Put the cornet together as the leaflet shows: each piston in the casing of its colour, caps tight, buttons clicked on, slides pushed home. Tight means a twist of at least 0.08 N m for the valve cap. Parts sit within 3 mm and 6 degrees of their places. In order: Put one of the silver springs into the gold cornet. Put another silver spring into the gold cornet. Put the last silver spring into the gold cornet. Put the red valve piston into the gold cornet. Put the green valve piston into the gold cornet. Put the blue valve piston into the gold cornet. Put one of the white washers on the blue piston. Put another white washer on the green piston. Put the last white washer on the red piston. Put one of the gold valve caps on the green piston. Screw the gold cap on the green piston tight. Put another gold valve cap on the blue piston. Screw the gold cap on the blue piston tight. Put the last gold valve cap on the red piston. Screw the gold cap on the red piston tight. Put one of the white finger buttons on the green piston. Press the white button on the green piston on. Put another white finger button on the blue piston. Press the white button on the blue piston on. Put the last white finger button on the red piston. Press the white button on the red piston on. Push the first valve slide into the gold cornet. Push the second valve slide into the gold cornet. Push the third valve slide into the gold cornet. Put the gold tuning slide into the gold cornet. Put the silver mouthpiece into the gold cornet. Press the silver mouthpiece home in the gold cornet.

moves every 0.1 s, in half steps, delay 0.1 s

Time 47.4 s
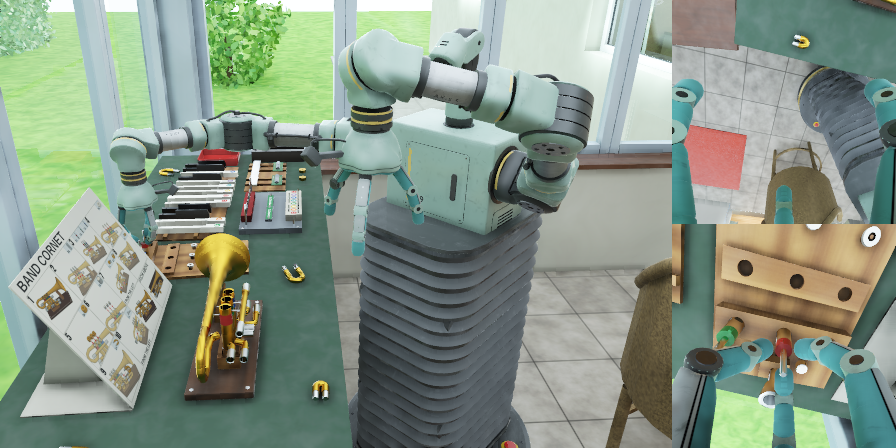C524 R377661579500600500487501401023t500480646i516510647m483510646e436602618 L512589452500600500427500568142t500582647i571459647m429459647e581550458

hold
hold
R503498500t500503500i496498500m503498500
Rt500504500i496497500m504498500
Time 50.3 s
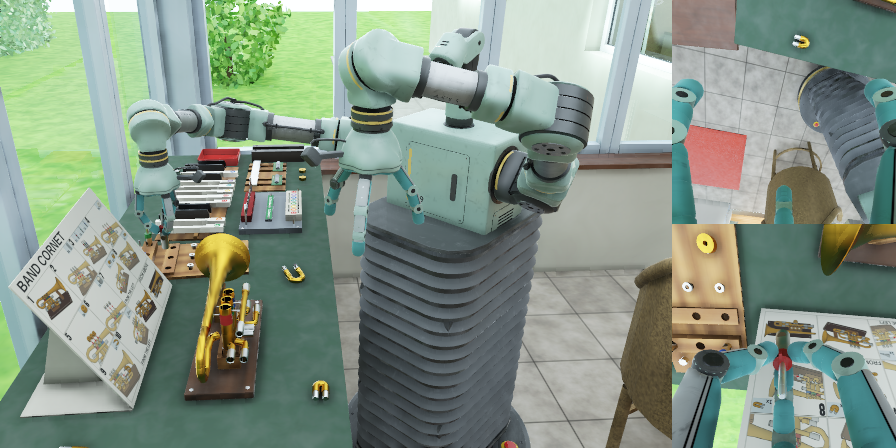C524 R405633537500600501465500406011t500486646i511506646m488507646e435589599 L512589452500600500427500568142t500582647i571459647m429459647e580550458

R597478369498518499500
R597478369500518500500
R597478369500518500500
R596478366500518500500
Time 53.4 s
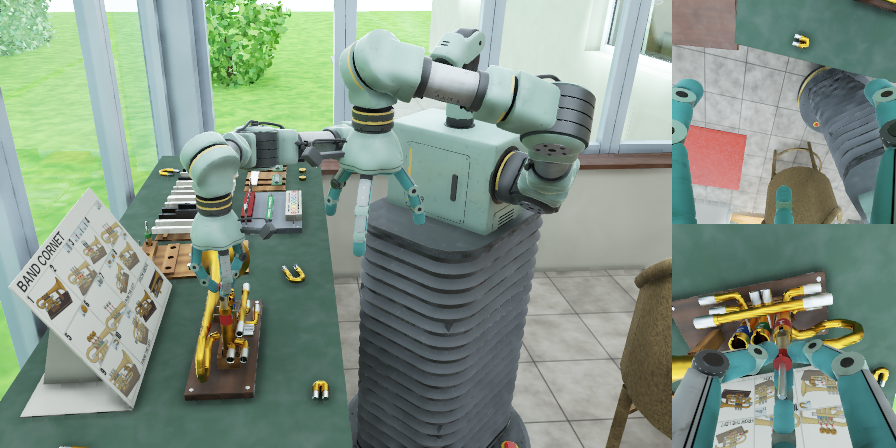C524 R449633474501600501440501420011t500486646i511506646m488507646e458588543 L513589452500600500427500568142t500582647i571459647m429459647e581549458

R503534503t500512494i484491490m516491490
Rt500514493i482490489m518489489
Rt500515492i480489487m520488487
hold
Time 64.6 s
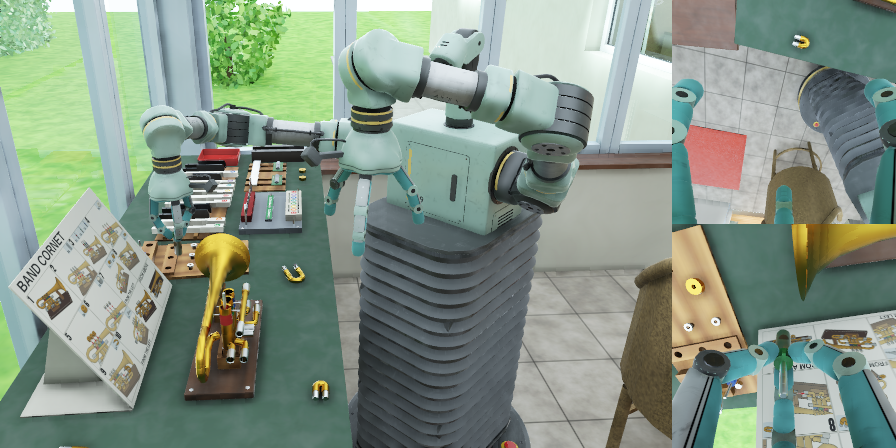C524 R413636534500600500446500416011t500486646i511507646m488507646e435594602 L512589452500600500427500568142t500582647i571459647m429459647e580550458

R595464365500492500500
R595466365500492500500
R596468364500492500500
R596468364498490499500
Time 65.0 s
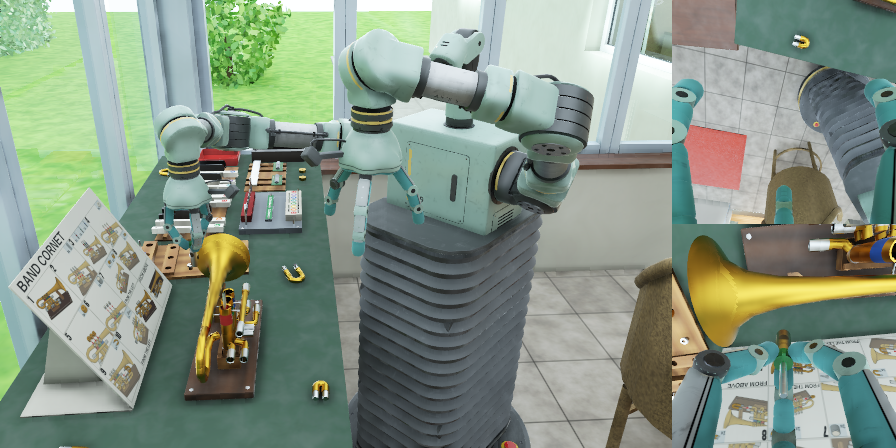C524 R428630512500600501450501413011t500486646i511507646m488507646e438590582 L512589452500600500427500568142t500582647i571459647m429459647e580550458

R594470367498490499500
R590472374498490499500
R575480393i481487487
R557496423500494500500
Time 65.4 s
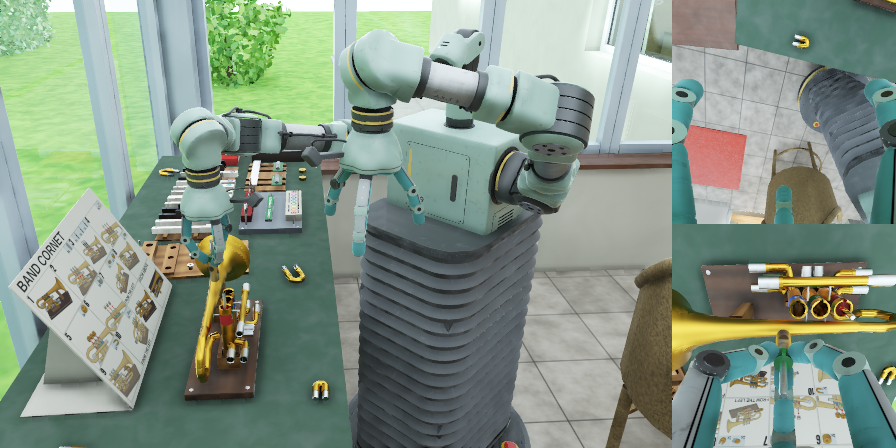C524 R443626489501600501455501411011t500486646i511507646m488507646e446585560 L512589452500600500427500568142t500582647i571459647m429459647e580550458

R535506454
hold
R505502494
hold
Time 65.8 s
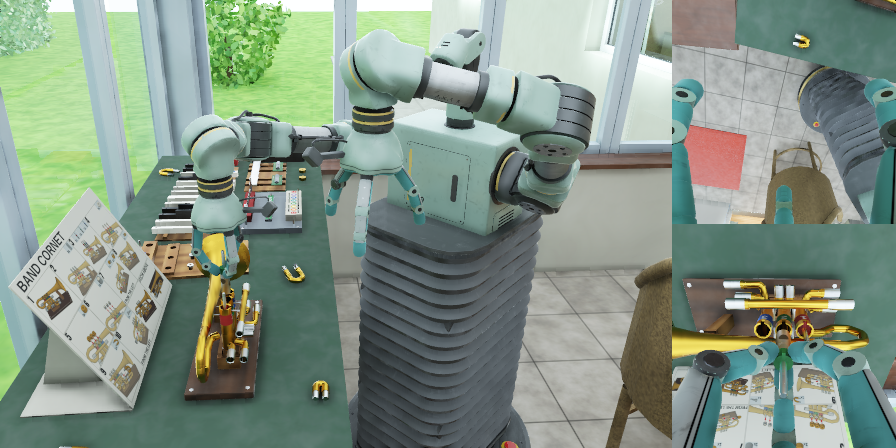C524 R449626481501600501457501410011t500486646i511506646m488507646e453585549 L513589452500600500427500568142t500582647i571459647m429459647e581550458

hold
R503498503
R503500503
R502510504499492502500
R500522503499486502500
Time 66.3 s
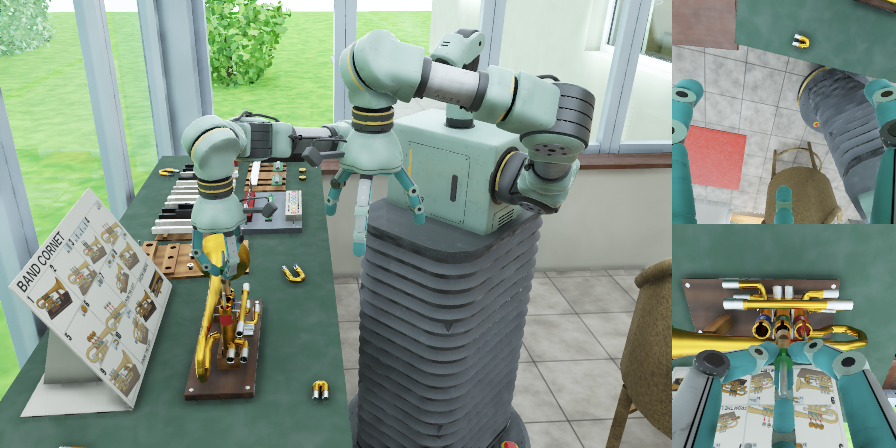C524 R449627481501600501457501410011t500486646i511506646m488507646e453585549 L513589452500600500427500568142t500582647i571459647m429459647e581550458

R500538503
R500548503500492500500
R502552504
R502546504
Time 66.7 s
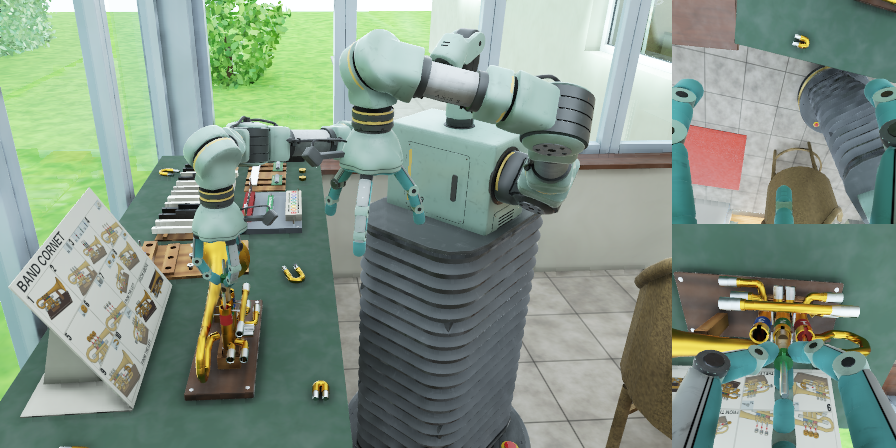C524 R448632481500600500462501407011t500486646i511506646m488506646e452588550 L513589452500600500427500568142t500582647i571459647m429459647e581550458

R502536501
hold
hold
hold
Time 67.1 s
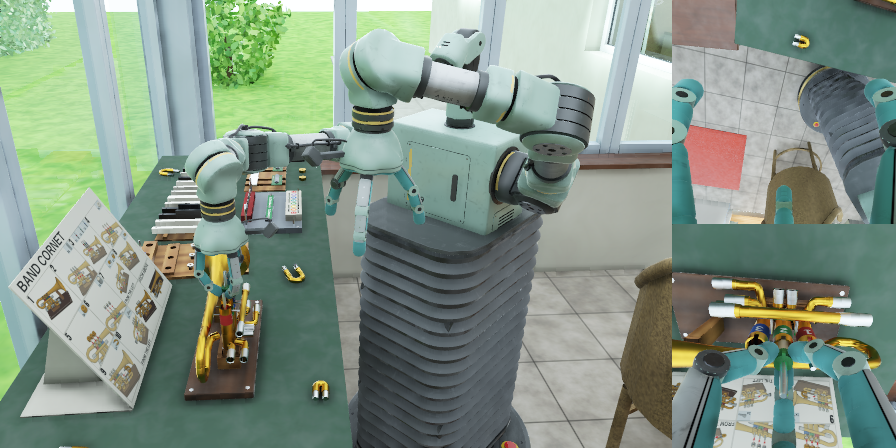C524 R448637481501600501463501407011t500486646i511506646m488506646e451592550 L513589452500600500427500568142t500582647i571459647m429459647e580550458

hold
R502506501
R502510501
R502514501
R502516501t500512494i485491491m515492491
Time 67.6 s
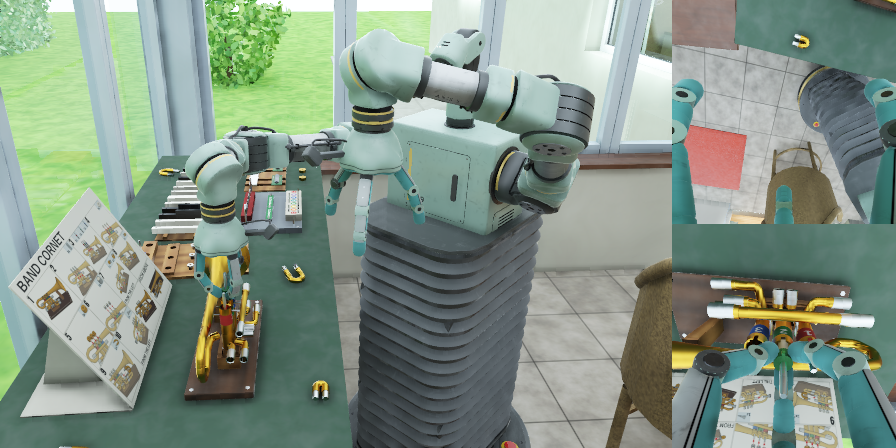C524 R448638481500600500463501407011t500486646i511506646m488506646e451593550 L513589452500600500427500568142t500582647i571459647m429459647e580550458

Rt500504498i495497497m505497497
Rt500499500i501500500m499500500
Rt500498500i502501500m498501500
Rt500497500i503502500m498502500
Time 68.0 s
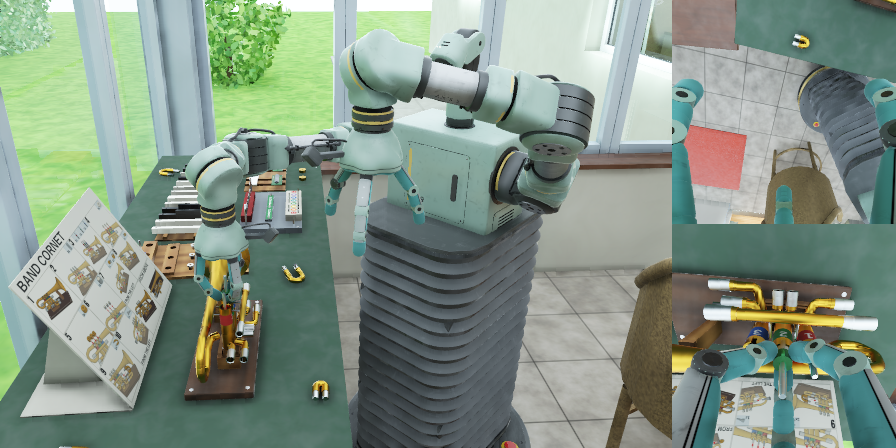C524 R448640481501600501463501407014t500484646i512507646m487507646e451594550 L513589452500600500427500568142t500582647i571459647m429459647e580550458

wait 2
Ri502502501
R502494504t500498500i502502501
R502472504
R500448506t500498501i503502501
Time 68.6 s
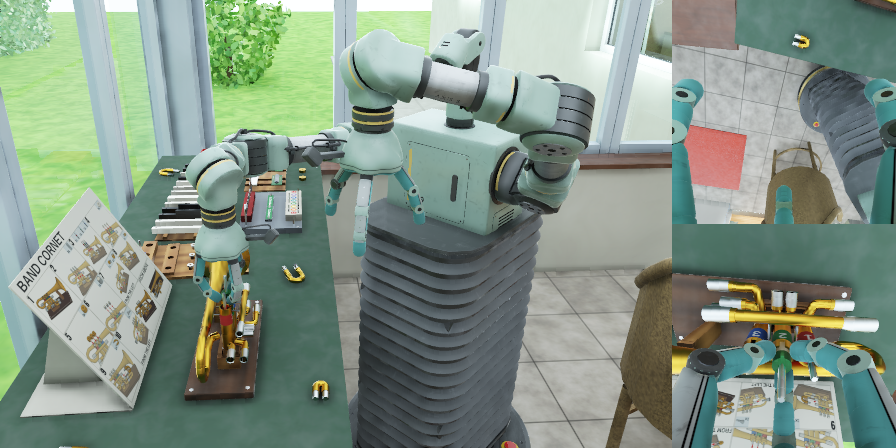C524 R449640481501600501463501407017t500483645i514507645m485508646e451594550 L513589452500600500427500568142t500582647i571459647m429459647e581550458

R500428503m499500500
R502424504t500501501i497499500m502499500
R503438503t500504501m503498501
R503456503i496498500
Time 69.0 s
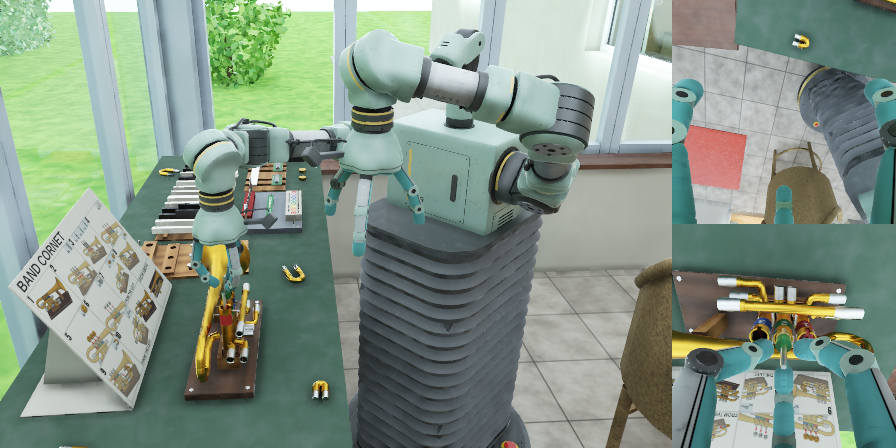C524 R448632481501600500463501407020t500481646i516509646m485508646e452588550 L512589452500600500427500568142t500582647i571459647m429459647e581550458

R502476501t500505500i496498500m504498500
Rt500506500i496498501m505497500
Rt500506500i496497500m505497500
Rt500505500i496497500m505498500
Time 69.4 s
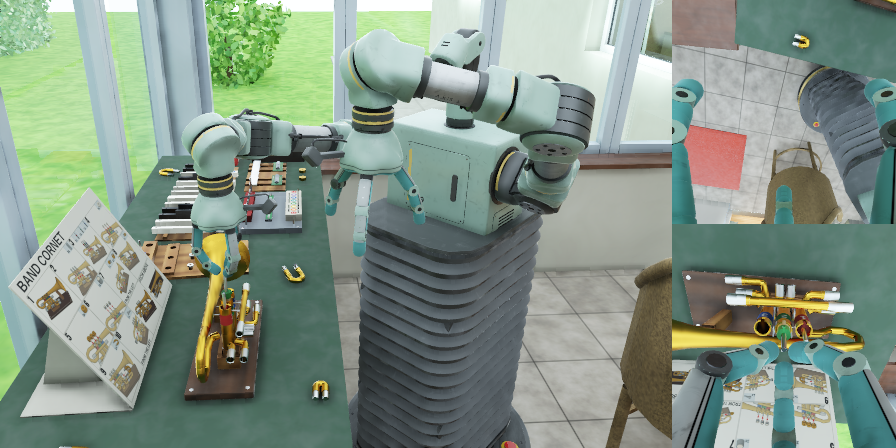C524 R448626481501600501463501407009t500487647i511507647m489506647e453584549 L513589452500600500427500568142t500582647i571459647m429459647e581550458

Rt500506500i495497500m505497500
Rt500505500i495497500m504498500
Rt500503498i497498498m504498498
Rt500506497i493496496m507496496
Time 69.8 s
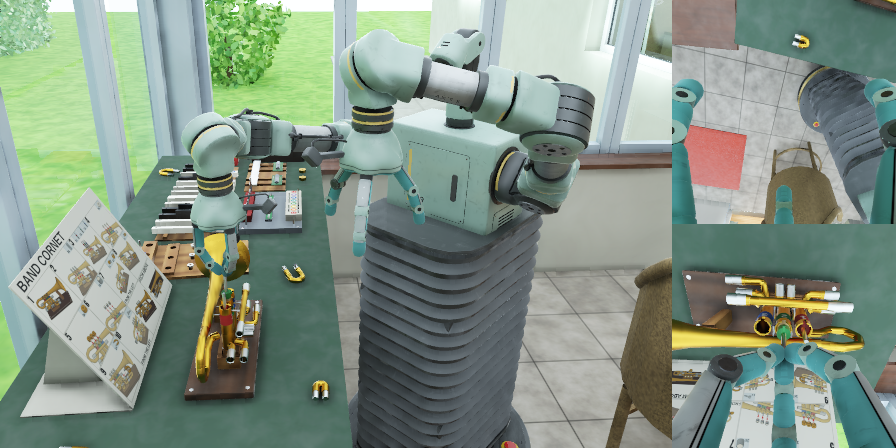C524 R448625481501600501463501407000t500492648i507504648m493504648e453583549 L513589452500600500427500568142t500582647i571459647m429459647e581550458

Rm508495496
R502498504
R500500506
Rm507496496
R500500506
hold
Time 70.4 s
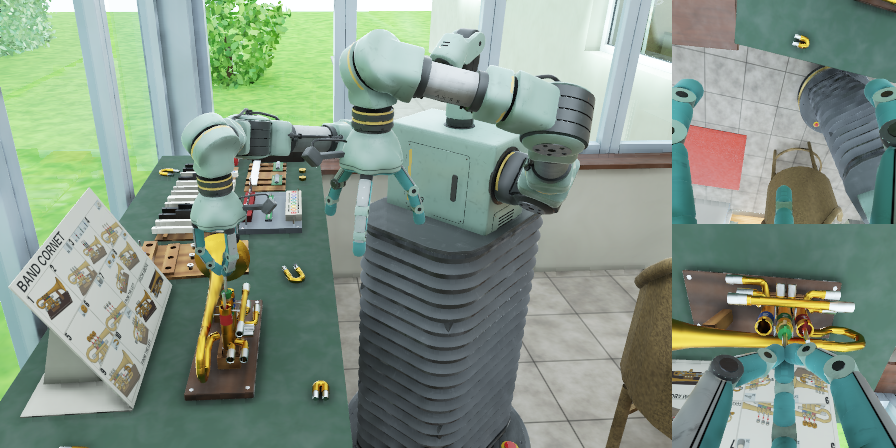C524 R448626481501600501463501407000t500493647i507504647m494504648e453584550 L513589452500600500427500568142t500582647i571459647m429459647e581550458

hold
hold
R503508503
R502518501
R500526503
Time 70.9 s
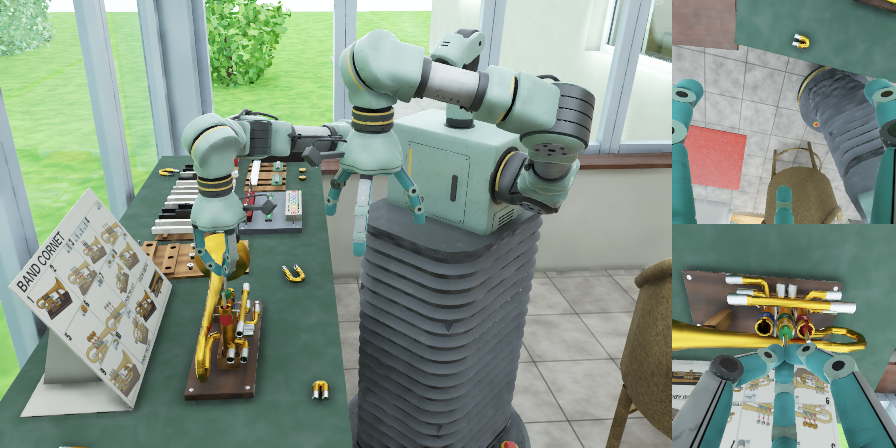C524 R448626482500600501463501407000t500493647i507504647m494504648e453584550 L513589452500600500427500568142t500582647i571459647m429459647e581550458

R500530503t500505498m506497497
R502534504t500506497i492496496m508496495
R500538503
R500534503t500507497m509495495
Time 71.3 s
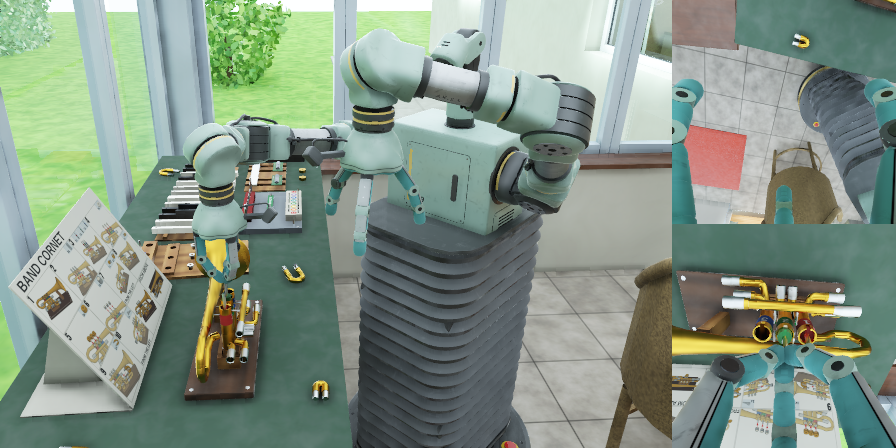C524 R448631482500600500463500407000t500494647i505503646m495503647e452587550 L513589452500600500427500568142t500582647i571459647m429459647e581550458

R500526503m508495495
R500516503
hold
R500514503
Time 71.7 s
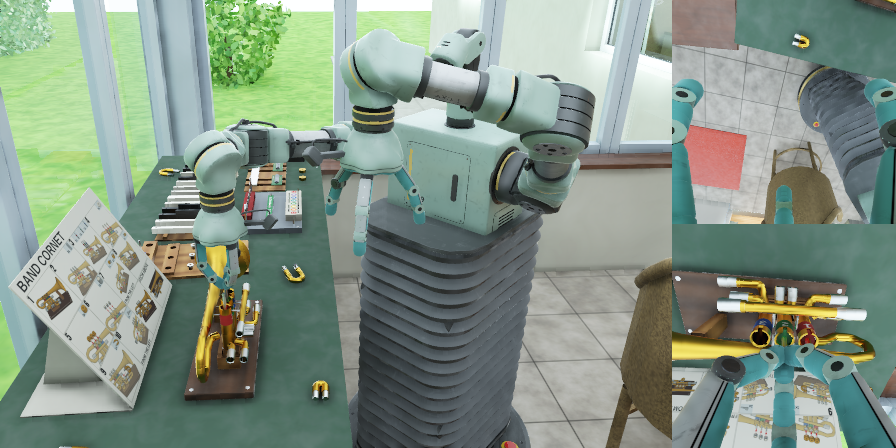C524 R448633481500600500463500407000t500494647i505503646m495503647e451589550 L513589452500600500427500568142t500582647i571459647m429459647e580550458

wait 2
R499492504t500503498i496498498m505497498
R494472510t500501500i500500501m501500500
R477452533t500499500i501501500m499501500
R454442561500498500500t500494499i505503499m495503499
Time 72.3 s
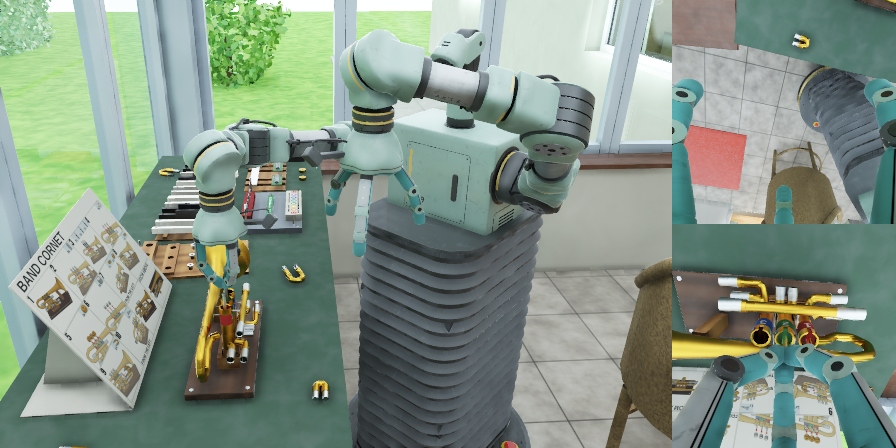C524 R448632482501600501463501407000t500494647i505503647m494504648e452589550 L513589452500600500427500568142t500582647i571459647m429459647e580550458

R428452594500496500500t500486499i512507499m489506499
R411470616500492500500t500486499i512507500m488506499
R399486627500492500500t500490500
R395492629500492500500
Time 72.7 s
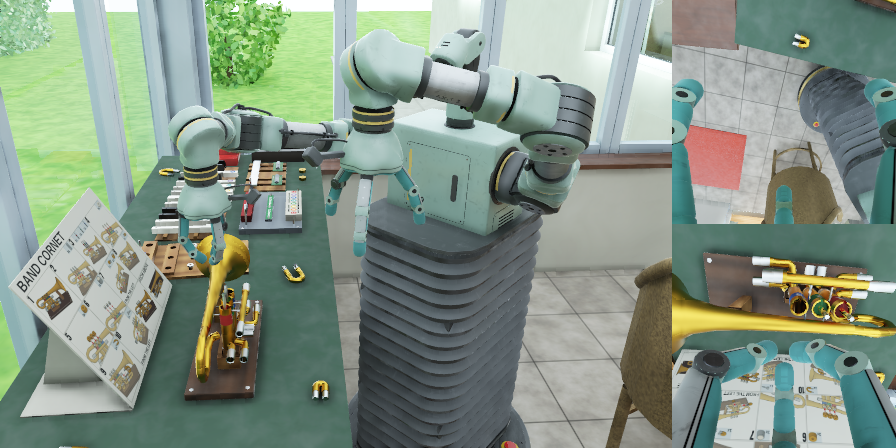C524 R438625494500600501465501406018t500482647i514509646m486508647e446583562 L513589452500600500427500568142t500582647i571459647m429459647e581550458

R395494629500492500500
R398492628500492500500i501500500
R398494628500492500500
R398496628500492500500
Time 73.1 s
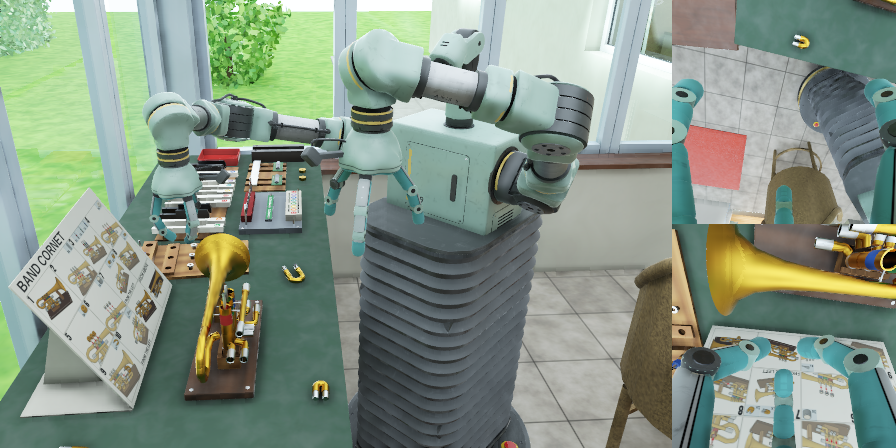C524 R420624515501600500469500405028t500478647i519511647m481511646e439582581 L512589452500600500427500568142t500582647i571459647m429459647e580550458

R398500628500492500500
R398506628500492503500
R399514627500492503500
R399526624500492503500
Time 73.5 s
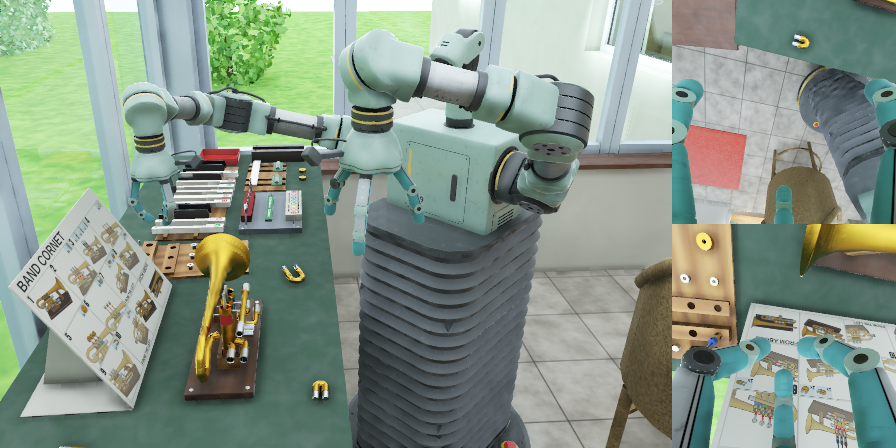C524 R403624536501600500474500403028t500478647i519511647m481511647e437582596 L512589452500600500427500568142t500582647i571459647m429459647e580550458

R403546620502492501500
R411566613502492501500
R428588594
R448600568
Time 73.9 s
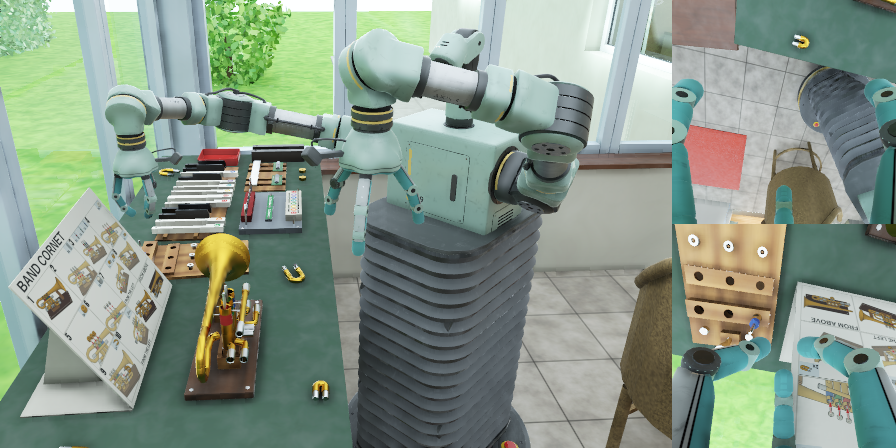C524 R386631557500600500478500402028t500478647i519511647m481511647e436585605 L512589452500600500427500568142t500582647i571459647m429459647e580550458

R470596540
R488578519
R499548507
hold
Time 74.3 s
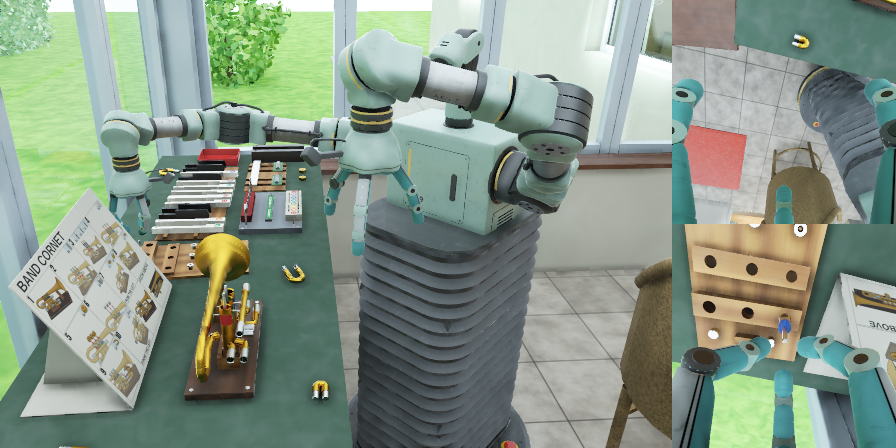C524 R378647566500600500480500402028t500478647i519511647m481511647e435594608 L512589452500600500427500568142t500582647i571459647m429459647e581550458

hold
hold
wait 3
R505496497
R505494497
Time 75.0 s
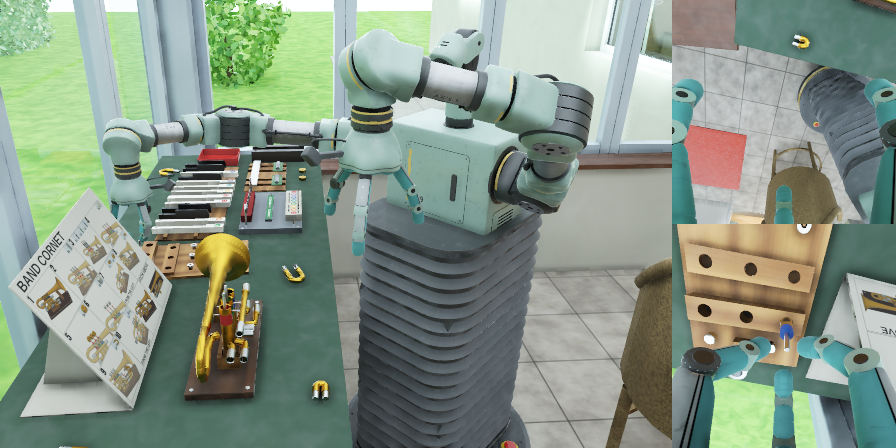C524 R378650566500600500480500402028t500478647i519511647m481511647e435596609 L512589452500600500427500568142t500582647i571459647m429459647e580550458

R505494497500498500500
hold
hold
hold
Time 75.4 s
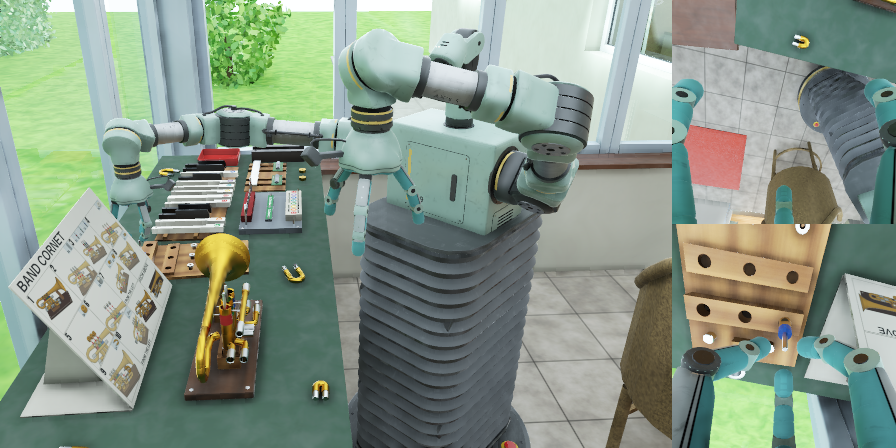C524 R379650565500600500480500402028t500478647i519511647m481511647e435596609 L512589452500600500427500568142t500582647i571459647m429459647e580550458

R504518501
R503540500
R506558500500498500500
R504560498t500505500i496498500m504498500
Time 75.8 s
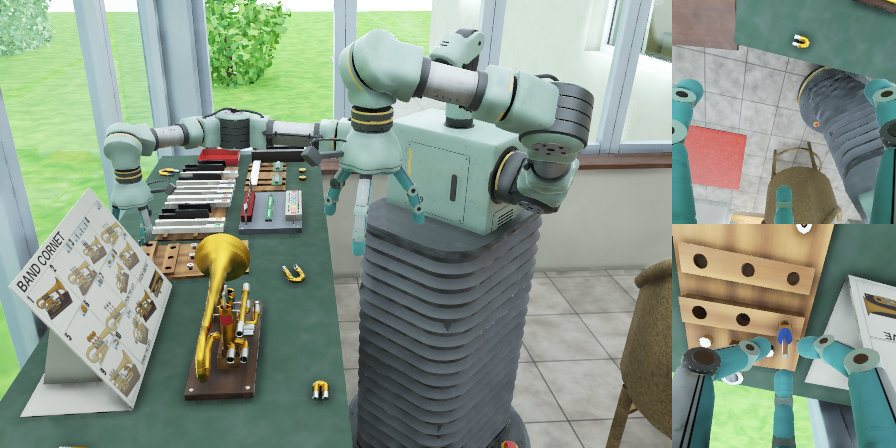C524 R379654565500600500480500402028t500478647i519511647m481511647e435597609 L512589452500600500427500568142t500582647i571459647m429459647e580550458

R504552498
R504540501t500505500i495497500m504498500
R504524501t500505500i495497500m504498500
Rt500505500i495497500m504498500
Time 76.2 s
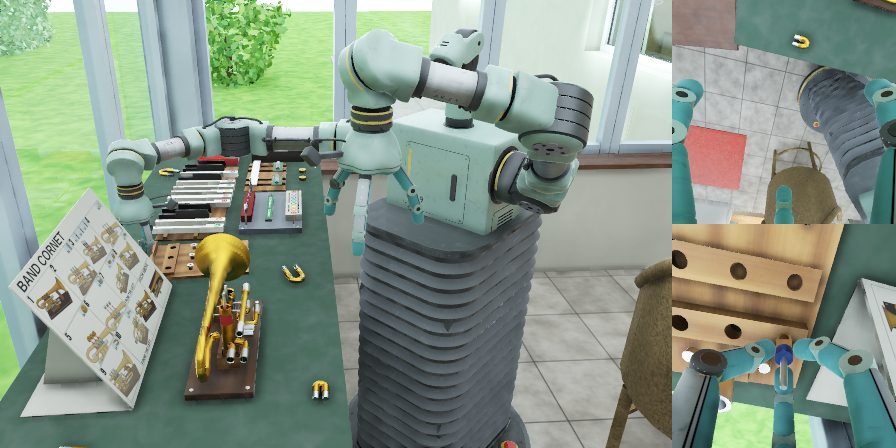C524 R379663565500600500481500402019t500483647i515509647m484509647e435602609 L512589452500600500427500568142t500582647i571459647m429459647e580550458

Rt500505500i495497500m504498500
Rt500501499i498499499m501499499
Rt500507496i491495494m509495495
Rt500513493i483490489m517490490
Rt500517490i479488485m522488485
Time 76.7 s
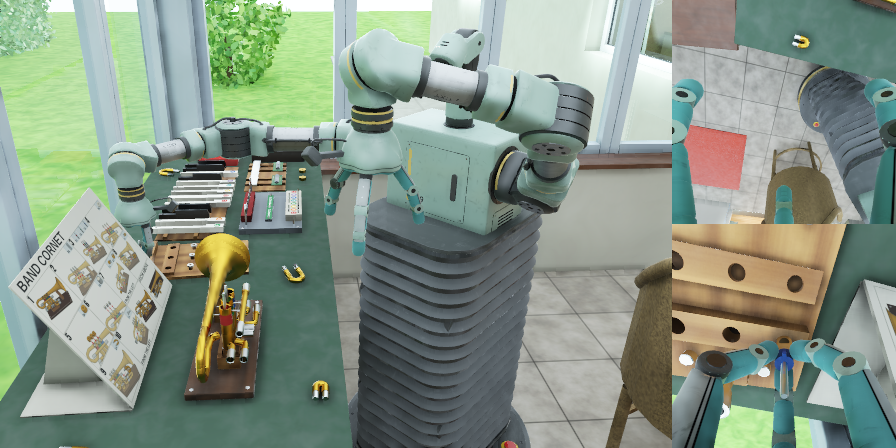C524 R379664565500600500481500402013t500486647i512507647m486508647e435603609 L512589452500600500427500568142t500582647i571459647m429459647e581550458

Rm521488486
R503484500t500516491
R503462500i480489487
R505430497t500515492
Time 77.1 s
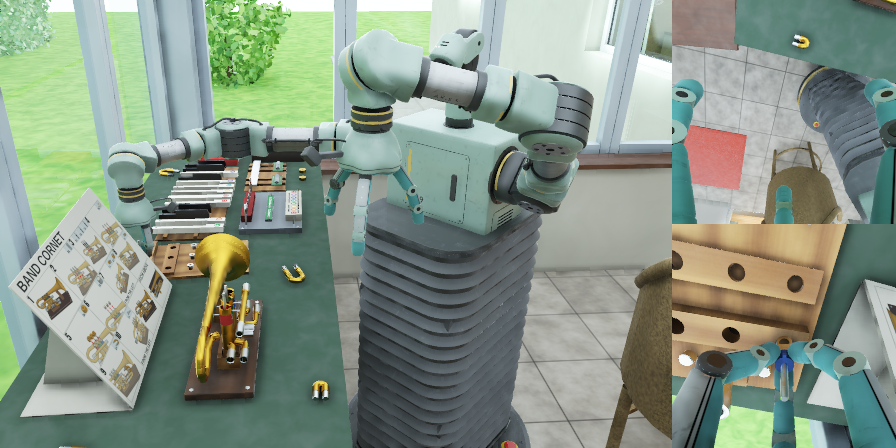C524 R379664565500600500481500402011t500488646i511506646m487507646e435603609 L512589452500600500427500568142t500582647i571459647m429459647e580550458

R512396492
R524372479
R540360461500504500500
R559366440500506500500
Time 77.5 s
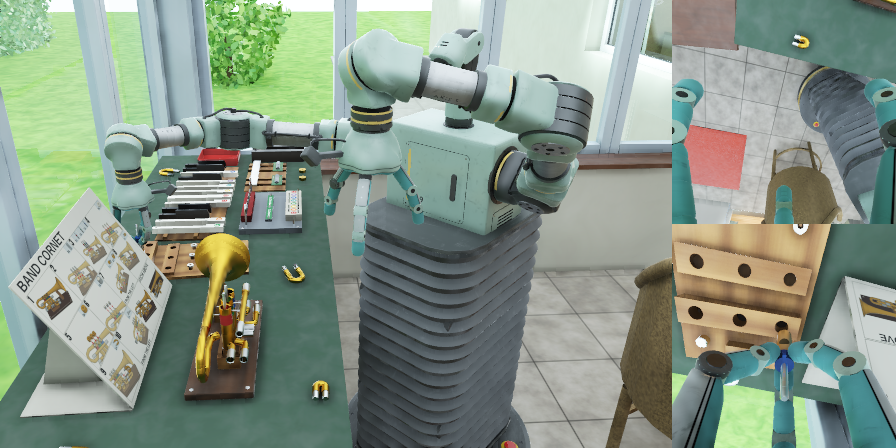C524 R380650564500600500481500402011t500487646i511506646m487507646e435596609 L512589452500600500427500568142t500582647i571459647m429459647e581550458

R576380420500510500500
R589404405500512500500
R601428394500512500500
R608450387500512500500
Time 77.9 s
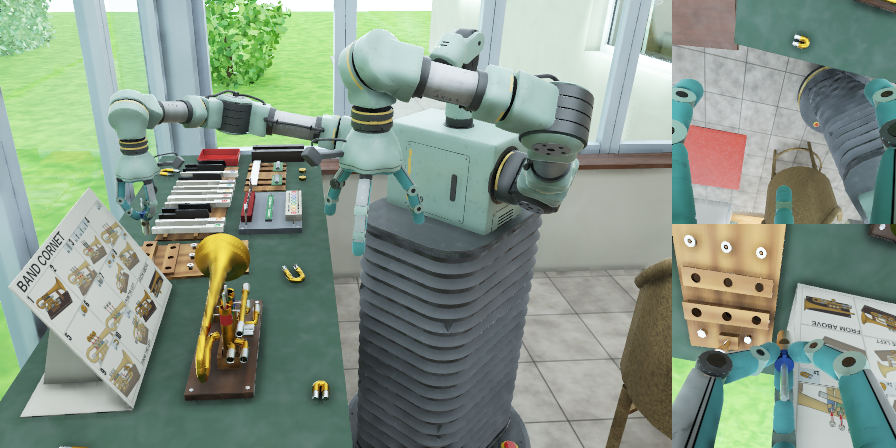C524 R390630552500600500477500403011t500487646i511506646m487507646e436585605 L512589452500600500427500568142t500582647i571459647m429459647e581550458

R612464382500512500500
R614478379500514497500
R614488379500514497500
R614496379498512499500
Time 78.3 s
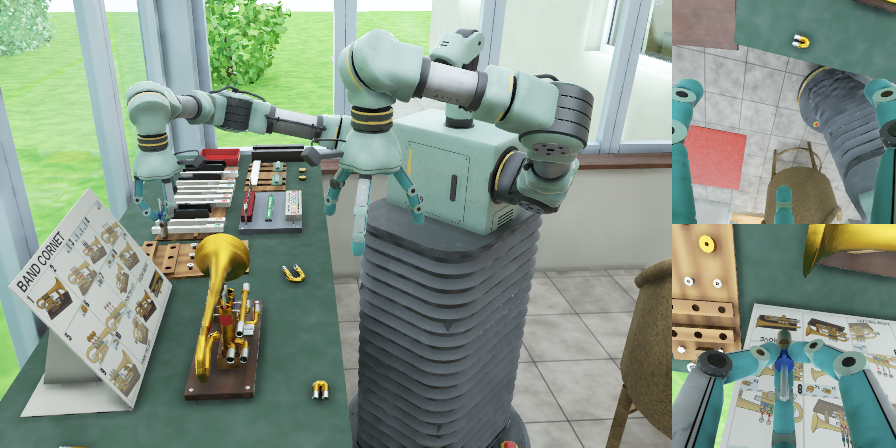C524 R405624535499600500471500404011t500487646i511506646m487507646e437582595 L512589452500600500427500568142t500582647i571459647m429459647e580550458

R614498379500512500500
R614500379500512500500e524516388
R613498378500512500500e534512380
R612500382498512499500
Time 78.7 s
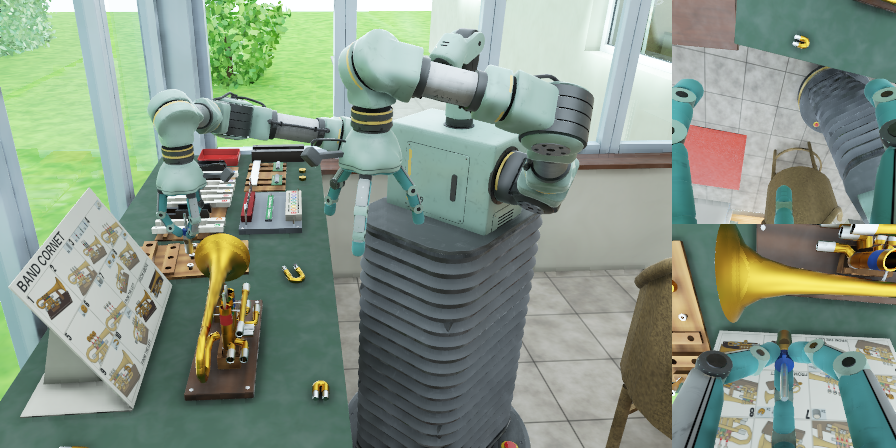C524 R426623512500600500463500407011t500487646i511506646m487507646e439583579 L512589452500600500427500568142t500582647i571459647m429459647e580550458

R604500389498510499500
R589506408500510500500
R565514432
R540516461499504502500
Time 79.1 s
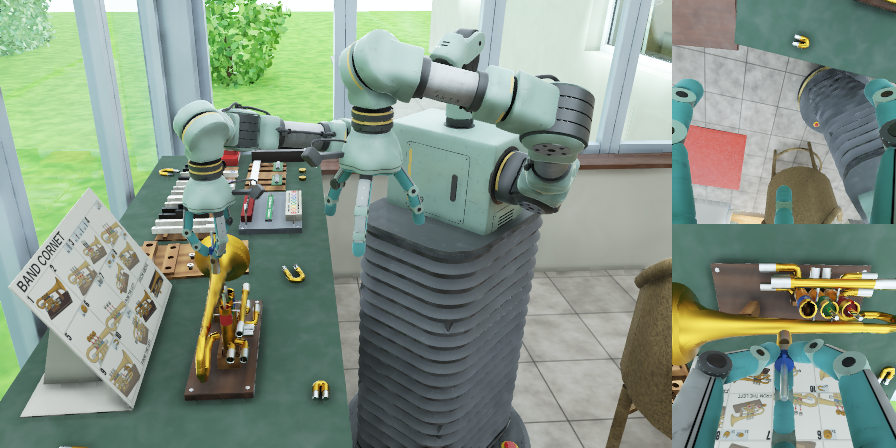C524 R443624493500600500457501410011t500487646i511506646m487507646e446584561 L513589452500600500427500568142t500582647i571459647m429459647e580550458

R520512483
hold
R502498501498500499500
hold
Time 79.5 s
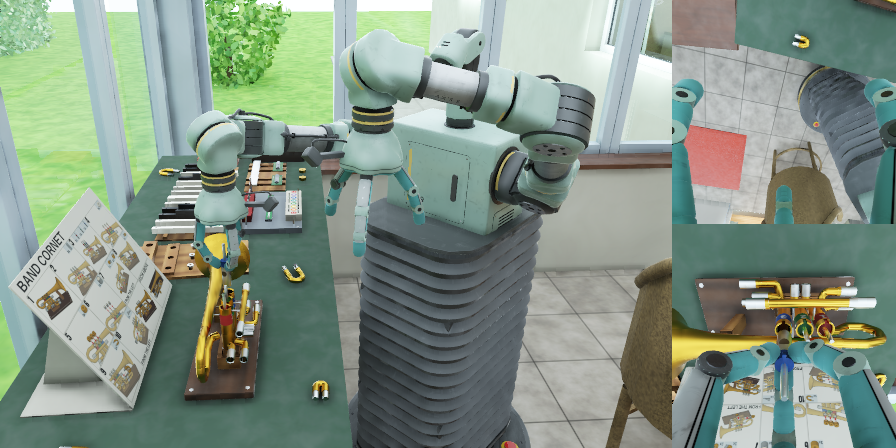C524 R448627488500600500455500411011t500487646i511506646m487507646e448586556 L513589452500600500427500568142t500582647i571459647m429459647e581549458

hold
R502508504500496500500
R502522504500494500500
R502540504
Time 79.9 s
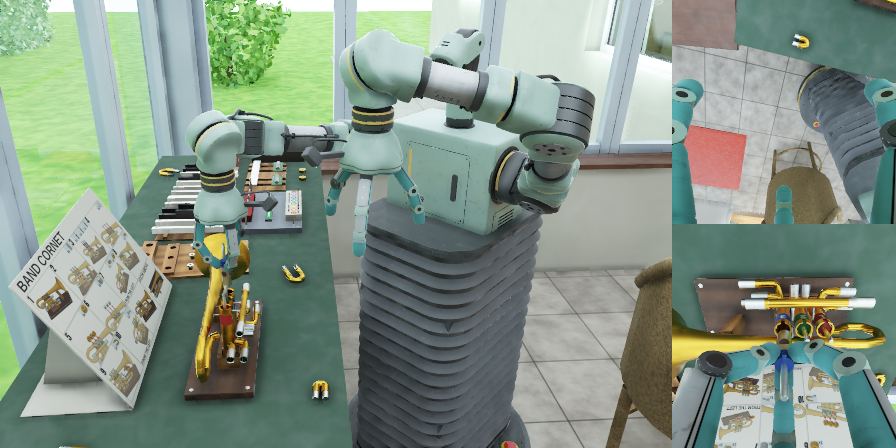C524 R448627488500600500456500410011t500487646i511506646m487507646e448586556 L513589452500600500427500568142t500582647i571459647m429459647e581549458

R503552503
R504552501
R504546501
R502532501
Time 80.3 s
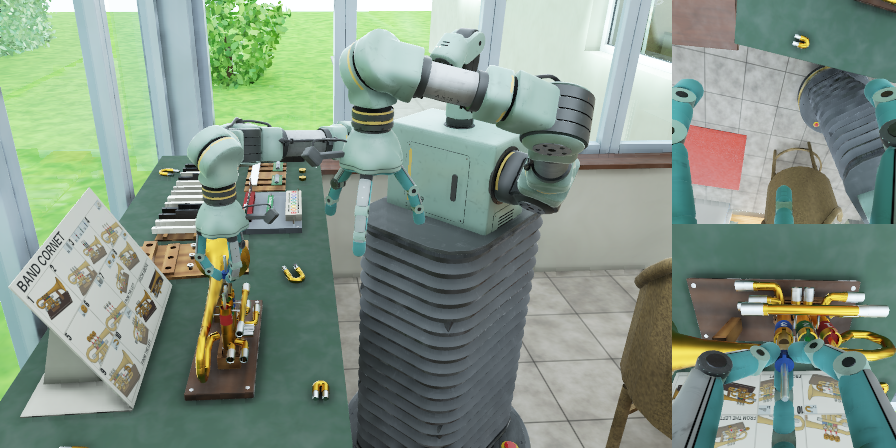C524 R448634488500600500458500409011t500487646i511506646m487507646e447591557 L513589452500600500427500568142t500582647i571459647m429459647e581550458

hold
Ri479490487
hold
hold
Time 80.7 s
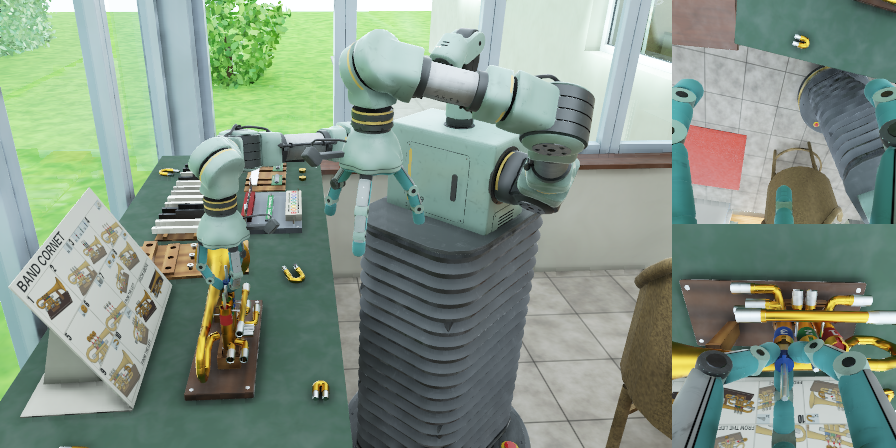C524 R448638488500600500458500409011t500487646i511506646m487507646e447594557 L512589452500600500427500568142t500582647i571459647m429459647e580550458

R502502501
R502506501
R502510501
R502510501t500511494i484492491m516491490
Rt500504498i494497497m506497497
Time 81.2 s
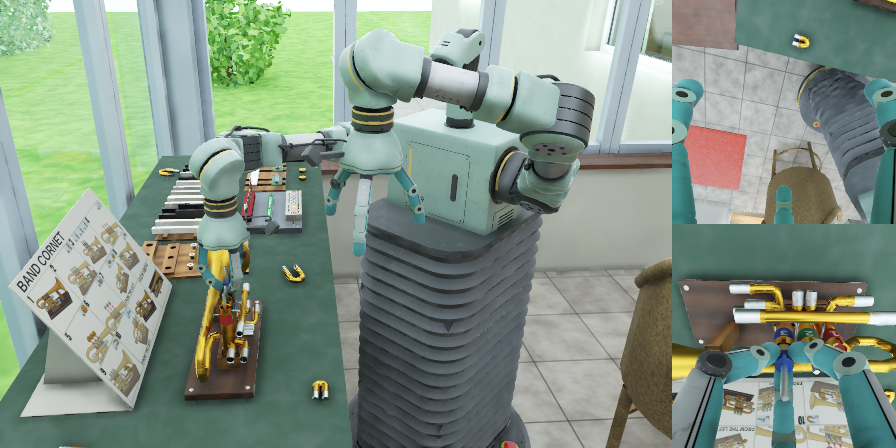C524 R448639488500600500458500409011t500487646i511507646m487507646e446595557 L513589452500600500427500568142t500582647i571459647m429459647e580550458

Rt500499500i501500500m499500500
Rt500498500i502501500m498501500
Rt500497500i503502500m498502500
Rm498501500
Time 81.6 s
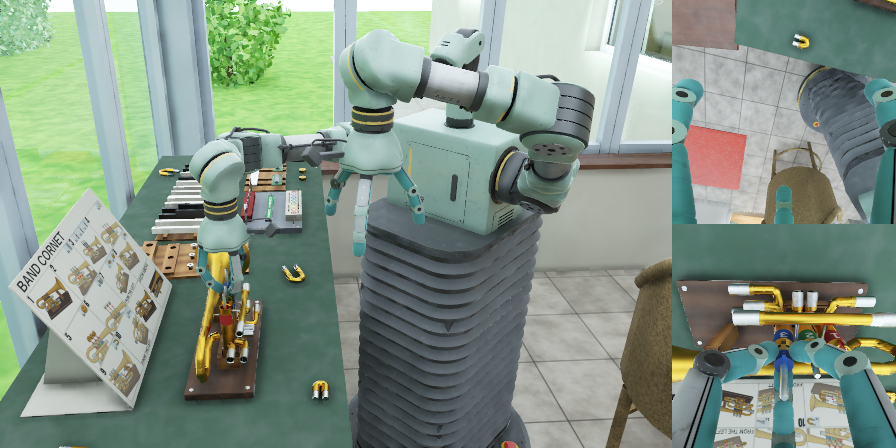C524 R448640488500600500458500409014t500485646i513507646m485508646e446595557 L513589452500600500427500568142t500582647i571459647m429459647e580550458

hold
Rm500500499
R502494501m501500500
R500472503i502502500
R499448502
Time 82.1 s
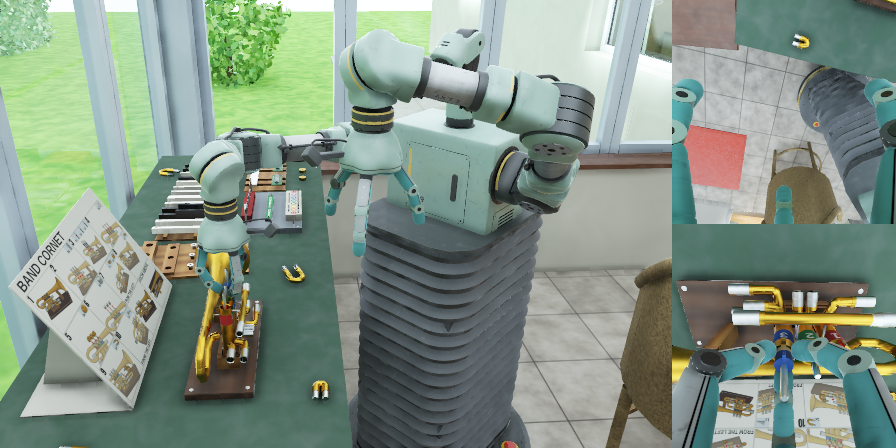C524 R448640488500600500458500409018t500483646i514508646m484509646e446595557 L513589452500600500427500568142t500582647i571459647m429459647e581550458

R500428503t500499500m499500500
R502424501t500503501i498498501m503499501
R503438503m503498501
R503456503t500504500i497498500m504498500
